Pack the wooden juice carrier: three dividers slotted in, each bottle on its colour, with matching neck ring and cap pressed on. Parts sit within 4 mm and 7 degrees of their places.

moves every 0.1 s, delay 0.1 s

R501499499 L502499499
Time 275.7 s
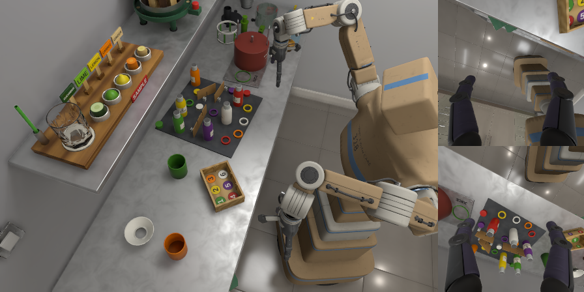C556 R559740509500600500506500400126t500426646i500574647e615671511 L546740329500600500495500600126t500575646i500426647e602676324

R502496499 L502497499
R502491499e498493498 L502492499e501492502
R502484499e498486499 L502485499e503483501
R502478499e497481499 L503479499e503478502
R501474499e496478496 L502475499e501477506
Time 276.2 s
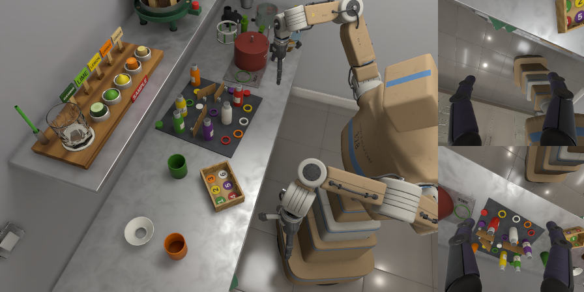C556 R559734509500600500506500400126t500426646i500574647e615665511 L546734329500600500494500600126t500575646i500426647e603668325

R501472499e496477494 L502473499e497481508
R501473499e496478495 L501474500e495483508
R501477499e497480498 L501477500e496483504
R501477499e497479498 L502477499e497482504
R502477499e498479499 L502478499e498480502
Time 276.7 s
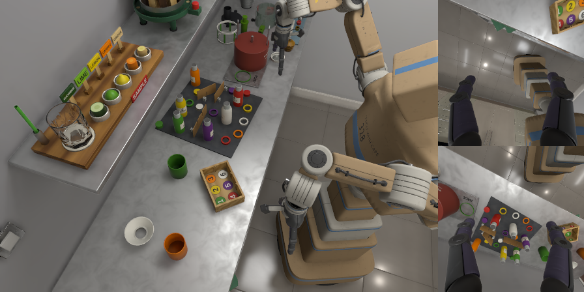C556 R559721509500600500506500400126t500426646i500574647e615653510 L546721329500600500494500600126t500575646i500426647e603657327

R502475499e497478498 L502477499e497481503
R502477499e497479498 L502478499e497481503
R501478499e497479498 L502478499e498481503
R501477499e497479498 L502478499e499480502
R502481499e497482501 L502482499e500480498
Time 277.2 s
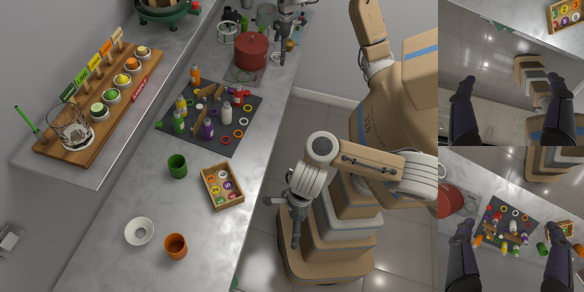C556 R559710509500600500506500400126t500426646i500574647e615643510 L546710329500600500494500600126t500575646i500426647e602648328

R502487498e497486502 L502488499e500484496
R502494498 L502495499
hold
hold
hold
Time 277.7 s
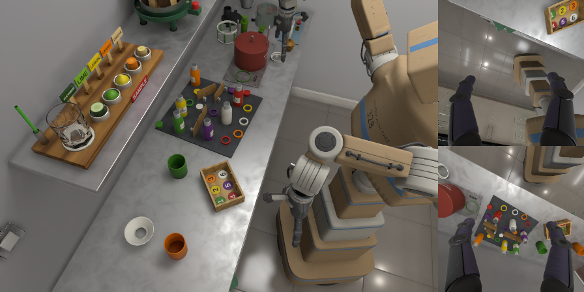C556 R559706509500600500506500400126t500426646i500574647e615637511 L546706329500600500494500600126t500575646i500426647e603641326

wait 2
R502498500
R503497503500501501500
R506495506499502502500
R509494509498502502500
R511493512497503503500
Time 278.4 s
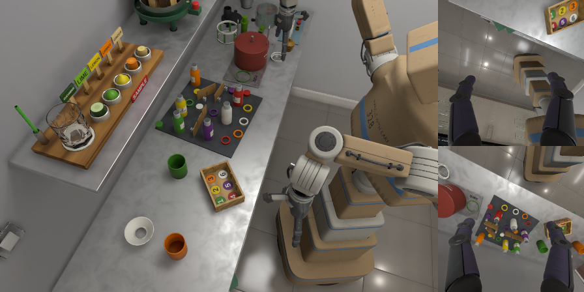C556 R560705510499600499504499400126t500426646i500574647e616637512 L546706329500600500494500600126t500575646i500426647e603641326

R513492514497504504500e516499510
R515493516496504504500e519500511
R518494517495505504500e522503515
R519496517494505505500e524506518
R520498516492504505500e527509520
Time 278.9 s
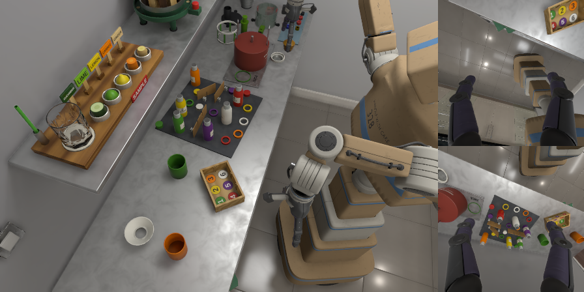C556 R567702519492599492497492400126t500426646i500574647e628638520 L546706329500600500494500600126t500575646i500426647e603641326

R521501513491503505500e526513520
R521505510490503505500e527518521
R520509506489501506500e527523522
R517511500487499506500e524527522 L502499499
R514514494486498506500e520531521
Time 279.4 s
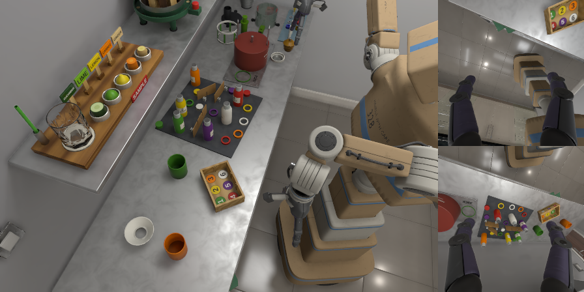C556 R577705525479594472494470405126t500426646i500574647e647651535 L546706329500600500494500600126t500575646i500426647e603641326

R510516487486495506500e514535520
R506516480486493507500e510538519
R502516474486491507500
R499517469486489506500
R495520466487488505500e487541512
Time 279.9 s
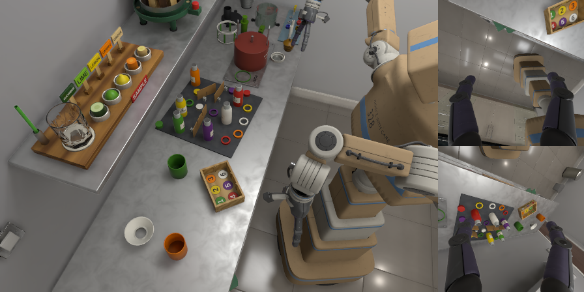C556 R580714515473579445511446416126t500426646i500574647e652671545 L546706329500600500494500600126t500575646i500426647e603641326

R491524465489488504500e478541509
R488528467493489502500e471536505
R487532468496489499500e466528502
R488533469498489498500
R490532471501490498500e465520496
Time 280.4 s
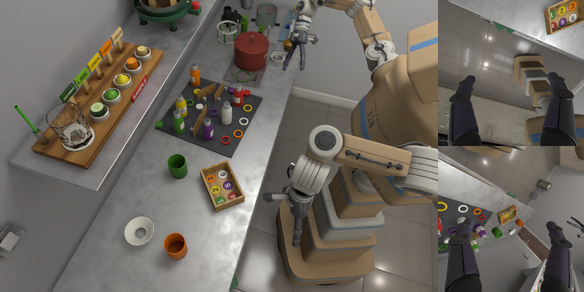C556 R574730497486569429529435430126t500426646i500574647e637689547 L546706329500600500494500600126t500575646i500426647e602641326

R491529472505490498500e462517493
R492527474507489498500e461509491
R493524480510489499500e465496490
R494522485512489500500e469484488
R495519491514489501500e470481487
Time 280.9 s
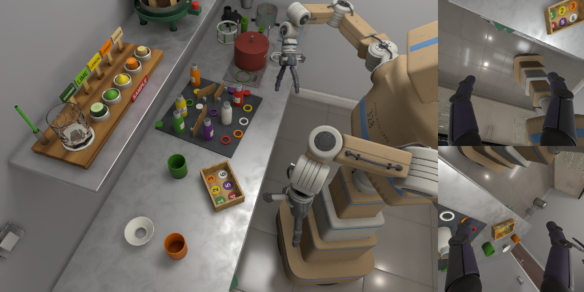C556 R569745485501575434540440431126t500426646i500574647e622693544 L546706329500600500494500600126t500575646i500426647e602641326

R496516498515490501500e472483486
R496513504516492501500e475483485
R494510510516493502500e479479485
R493506515517494503500e483477486
R494503519517495503500e486477486
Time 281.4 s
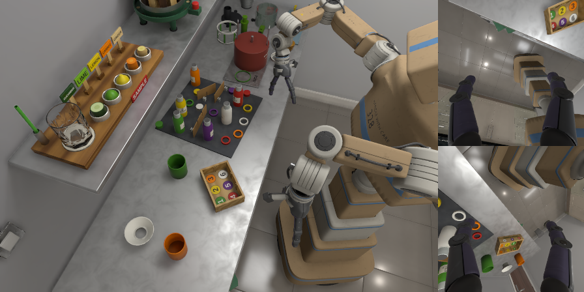C556 R565755487509592461555463425126t500426646i500574647e607680535 L546706329500600500494500600126t500575646i500426647e602641326

R494500521516496503500e489476486
R494497522515497503500e491478487
R494494523514498503500e494478488
R495493522513498503500e495482489
R496493520511499502500e496485490
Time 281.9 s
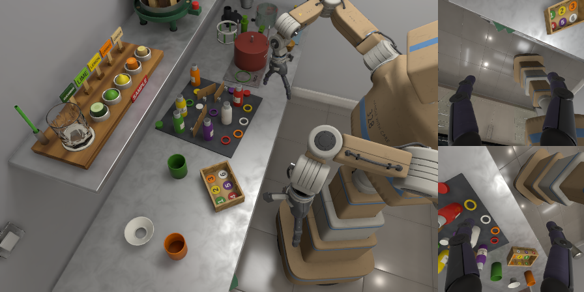C556 R561755499506599486561485422126t500426646i500574647e605670531 L546706329500600500494500600126t500575646i500426647e602641326

R497493517509499502500e496487491
R498493513507499502500e497490493
R500494509505500501500e497493494
R501496504503500500500
hold
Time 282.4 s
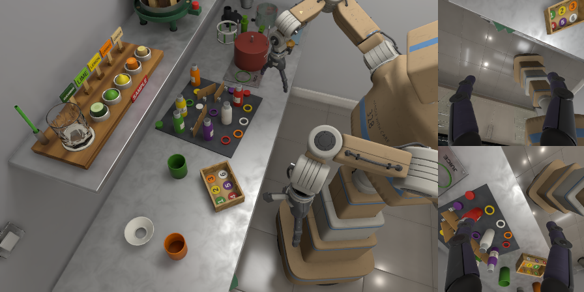C556 R559752509503600501562499422126t500426646i500574647e604664527 L546706329500600500494500600126t500575646i500426647e602641326

R501498499
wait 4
R502498498
R503497498
hold
hold
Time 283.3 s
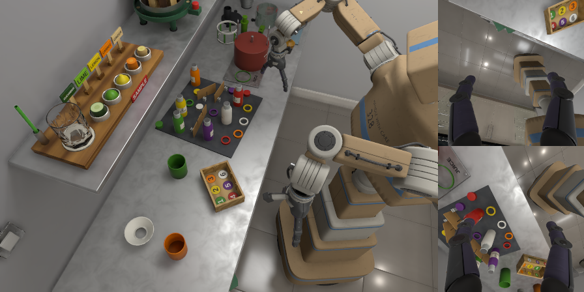C556 R559752509503600502563500422126t500426646i500574647e604664527 L546706329500600500494500600126t500575646i500426647e602641326

hold
B501499505
B505498516
B509496530
B513493544
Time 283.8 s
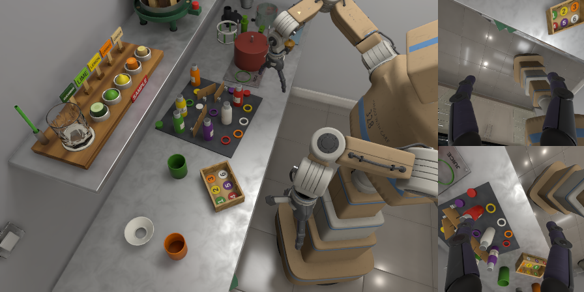C556 R553751505503600502566499425126t500426646i500574647e596664525 L548706325500600500490500599126t500575646i500426647e604641325

B517492555
B520491563
B521491569
B522490573
B522490574
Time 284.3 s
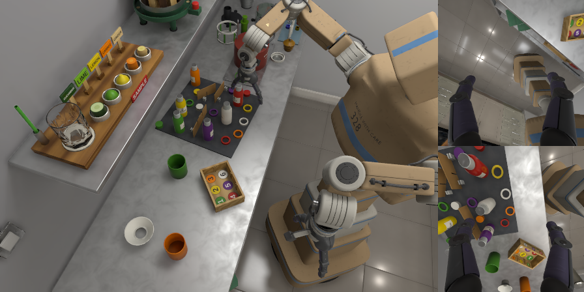C556 R524752484503600503581499441126t500426646i500574647e567664516 L557706307500600500469500595126t500575646i500426647e611641320

B521491568
B520491564
B516492554
B513494543
B509496530
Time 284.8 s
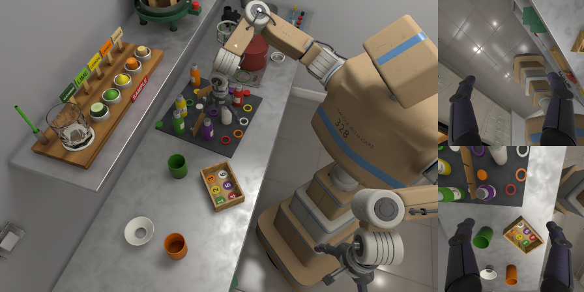C556 R498752454502600503592499461126t500426646i500574647e531664494 L572706290500600500447500585126t500575646i500426647e623641315

B505498516
hold
hold
hold
hold
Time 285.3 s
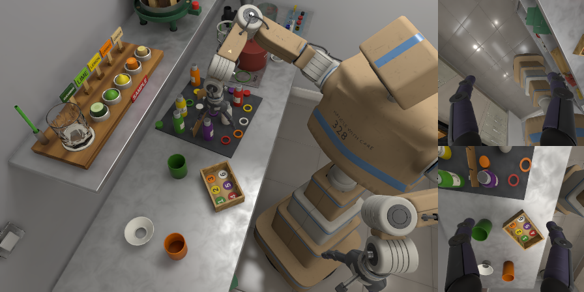C556 R495751448502600503594499465126t500426646i500574647e523664488 L576706287500600500444500583126t500575646i500426647e626641314

hold
hold
hold
R502499500t500501500i500499500
R502505500t500512500i500488500
R501511501
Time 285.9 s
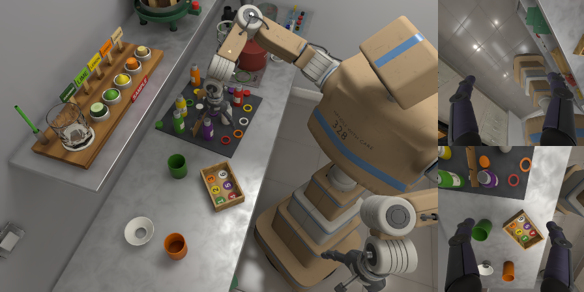C556 R494752448502600503594499465126t500427646i500573647e523664487 L575706287500600500444500583126t500575646i500426647e625641314

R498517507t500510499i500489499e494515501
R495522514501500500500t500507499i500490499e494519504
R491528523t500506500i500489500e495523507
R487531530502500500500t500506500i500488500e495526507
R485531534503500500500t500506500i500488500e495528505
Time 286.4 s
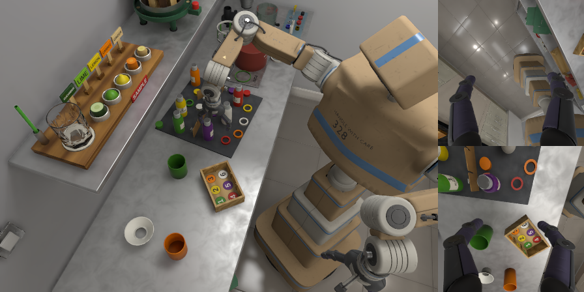C556 R491765456503600505594499465094t500443646i500553647e521675491 L575706287500600500444500583126t500575646i500426647e625641314

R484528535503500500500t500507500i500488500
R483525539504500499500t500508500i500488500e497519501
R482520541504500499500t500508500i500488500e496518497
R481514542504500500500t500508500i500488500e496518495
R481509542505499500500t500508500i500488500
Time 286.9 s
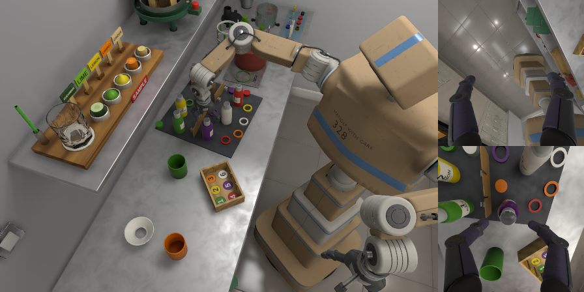C556 R481779477506599511594499465065t500454646i500536647e519686492 L575706287500600500444500583126t500575646i500426647e625641314

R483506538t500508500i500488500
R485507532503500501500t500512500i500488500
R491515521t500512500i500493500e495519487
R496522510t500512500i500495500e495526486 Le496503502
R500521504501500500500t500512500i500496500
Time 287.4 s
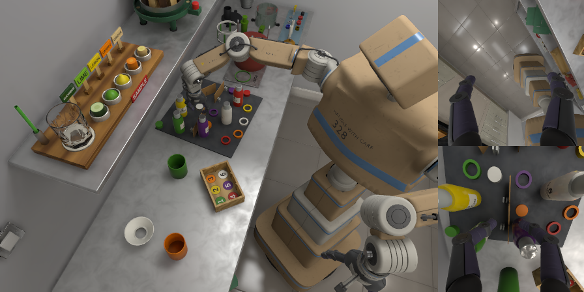C556 R473785493506599516594500466036t500468646i500521647e517692488 L575706287500600500444500583126t500575646i500426647e626641313

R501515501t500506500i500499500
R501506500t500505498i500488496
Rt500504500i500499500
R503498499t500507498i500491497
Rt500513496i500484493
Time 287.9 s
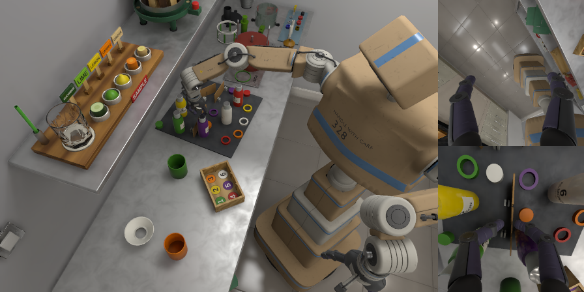C556 R472793495506598516594500466016t500480645i500513645e517698485 L575706287500600500444500583126t500575646i500426647e625641314

Rt500501500i500500501
R502497500t500496502i500509503
R502491500t500494503
R503486500
R504490502503500499500i500503501
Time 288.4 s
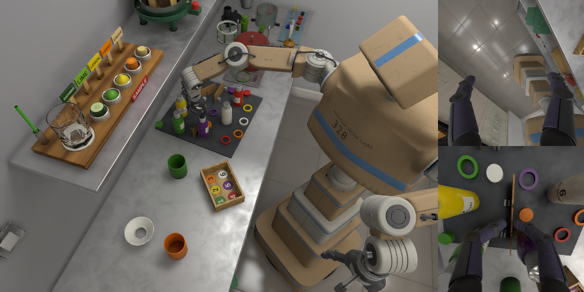C556 R472792495506598516594500466014t500483645i500514646e517697485 L575706287500600500444500583126t500575646i500426647e625641314

R505498503507500498500
R505505503510500496500
R505509504511500496500
R504513502508500498500
R504515501
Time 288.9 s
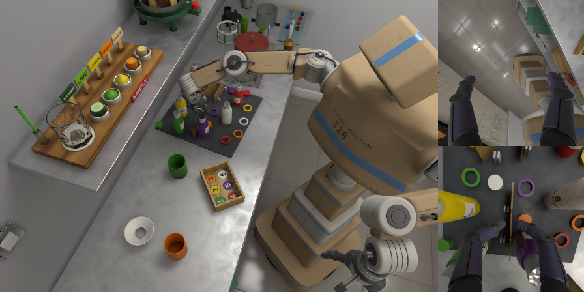C556 R473792497511595529594500466018t500482646i500517647e515701476 L575706287500600500444500583126t500575646i500426647e625641314

R503513500
R504511500
R503505499
hold
hold
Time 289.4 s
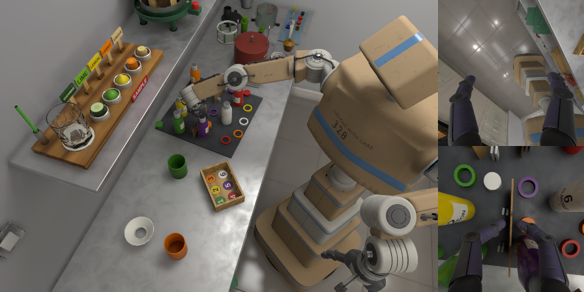C556 R473800497512594532594500465018t500482646i500517647e516710469 L575706287500600500444500583126t500575646i500426647e625641314

Rt500505500i500495500
hold
Rt500505500i500495500
Rt500505500i500495500
Rt500505500i500495500
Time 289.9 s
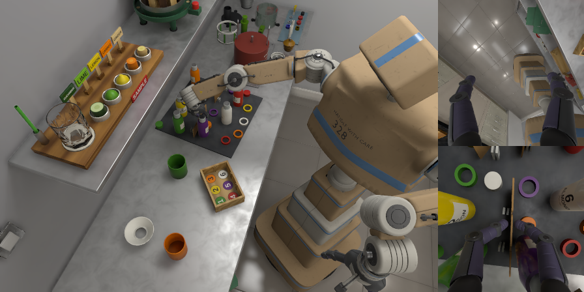C556 R473800497511594532594500465008t500488646i500512647e516710470 L575706287500600500444500583126t500575646i500426647e625641314

Rt500505500i500495500
Rt500505500i500494500
Rt500504498i500493497
Rt500512493i500480489
Rt500520487i500469479
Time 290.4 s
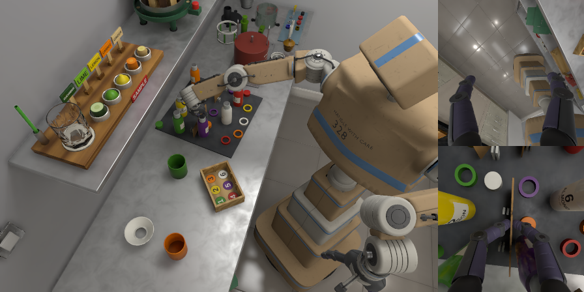C556 R473799497511594532594500465000t500492647i500508648e516710470 L575706287500600500444500583126t500575646i500426647e625641314

R504497500t500522486i500468478
R504492500t500522487i500468478
R503486500i500468479
R503477499
R503470497
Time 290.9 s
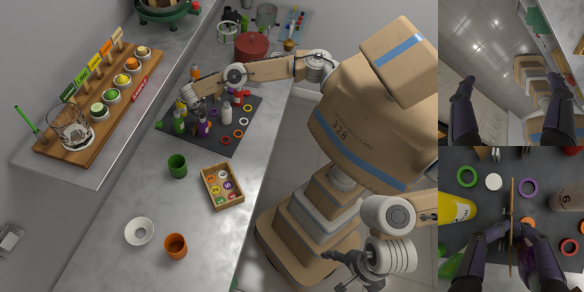C556 R473796497511594532594500465000t500494645i500507646e515704473 L575706287500600500444500583126t500575646i500426647e625641314

R502464489500499500500
R500462479500497499500
R498465466501495499500
R497472457501493499500
R498478451500491499500
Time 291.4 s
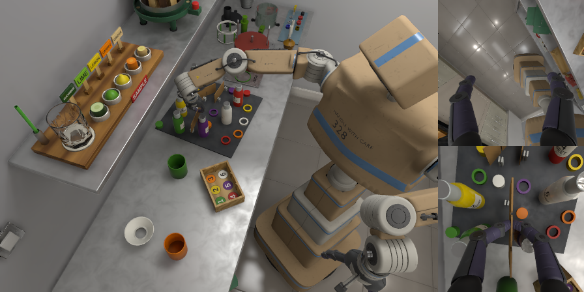C556 R471778486510594532596500471000t500494645i500507646e513692468 L575706287500600500444500583126t500575646i500426647e625641314

R500484448500490499500
R504489447500488499500
R508493447500487500500
R512495448499486500500
R516497447499485499500e505492473
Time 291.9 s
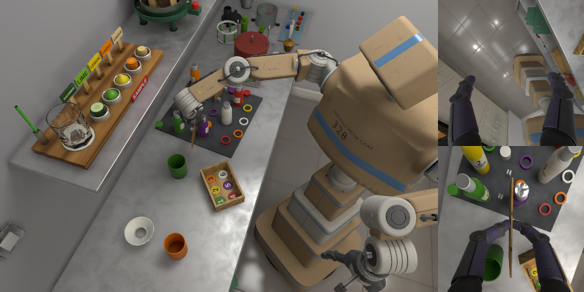C556 R470773460504594534599499490000t500494645i500507646e514689455 L575706287500600500444500583126t500575646i500426647e625641314

R519498449500485499500e508491469
R522498451500486499500
R526499452500486499500e509494472
R529499453500487499500e510494472
R532501456499488499500e511496472
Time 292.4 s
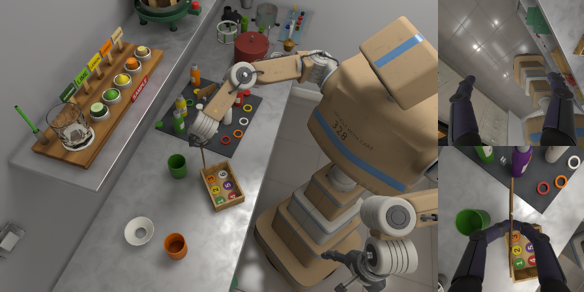C556 R481772429495594534598497520000t500494645i500507646e518683439 L575706287500600500444500583126t500575646i500426647e625641314

R534503458499490499500e513497471
R534510462500492499500e514504470
R531517469500494499500
R521521481499496500500
R511522491
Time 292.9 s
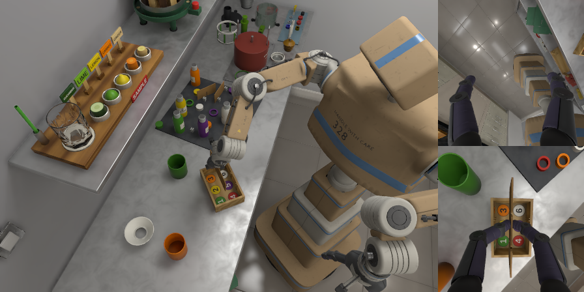C556 R497778408491594533593496536000t500494645i500507646e524686427 L576706287500600500444500583126t500575646i500426647e625641314

R504515498
R501507501
R501502502500500500500
hold
hold
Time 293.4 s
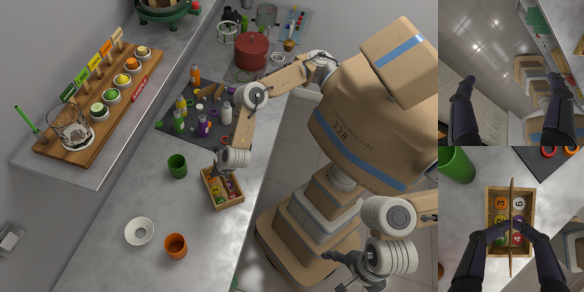C556 R498785407491594533593496536000t500494645i500507646e524689425 L575706287500600500444500583126t500575646i500426647e625641314

hold
hold
R501499502
R501499503
hold
R501498502
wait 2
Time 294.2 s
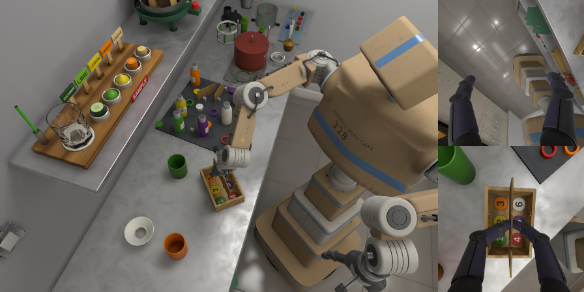C556 R498785407491594533593496536000t500494645i500507646e524689425 L576706287500600500444500583126t500575646i500426647e625641314

R501500501500501499500
R501502501
R501503501501501499500
R501502501501501499500
hold
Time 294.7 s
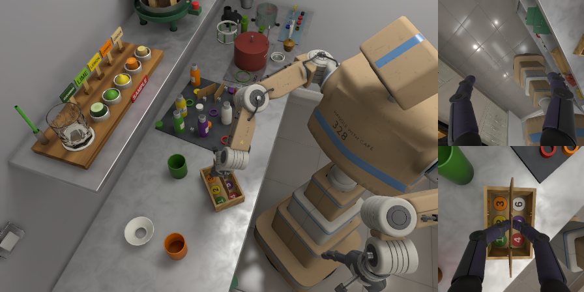C556 R498786407493594534594494535000t500494645i500507646e525691424 L575706287500600500444500583126t500575646i500426647e625641314

hold
hold
Rt500521488i500467478
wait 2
R501501502
R501502502500501500500
R502502501
R502503501
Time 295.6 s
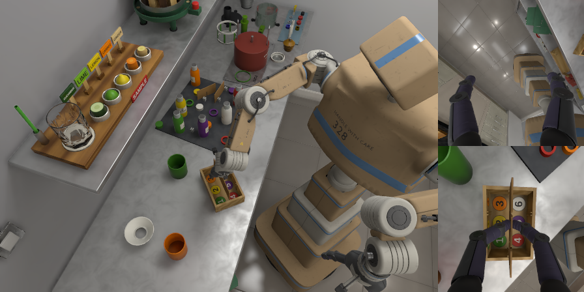C556 R498787407494594534594494534000t500494645i500506646e526692423 L576706287500600500444500583126t500575646i500426647e625641314

R503503502
R503502501
R502502501
R501502501
hold
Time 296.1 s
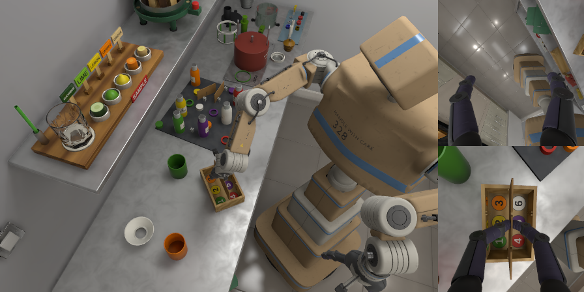C556 R498789407494594534594494534000t500494645i500507646e526694423 L576706287500600500444500583126t500575646i500426647e625641314

hold
hold
R501499503499499500500
R501498504498499499500
R500497504
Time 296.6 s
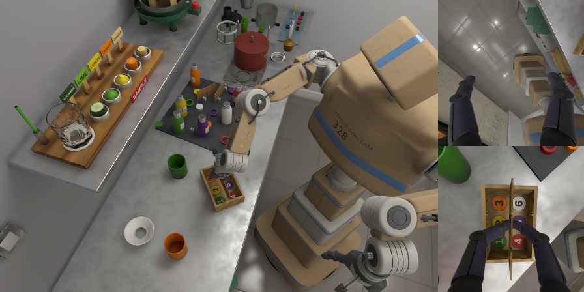C556 R498789407494594534594494534000t500494645i500506646e526693423 L576706287500600500444500583126t500575646i500426647e625641314

hold
hold
hold
hold
R501499502500500501500
hold
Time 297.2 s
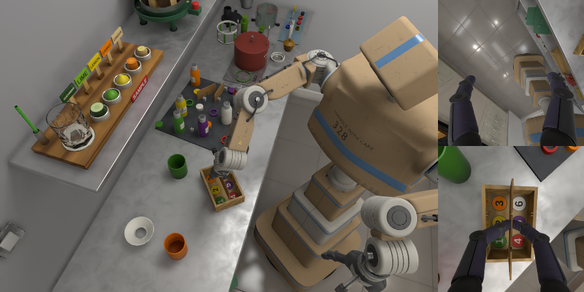C556 R498788408494594532594494535000t500494645i500506646e525693425 L576706287500600500444500583126t500575646i500426647e625641314

hold
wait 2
R502499502500499501500
hold
hold
R501499502
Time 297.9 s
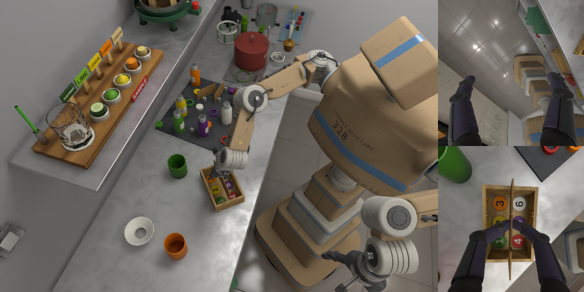C556 R498788408493594532593495535000t500494645i500507646e524692425 L576706287500600500444500583126t500575646i500426647e625641314

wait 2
R501499502501500500500
hold
R502500501501500501500
R502501501502500501500
R502502501
R501502502
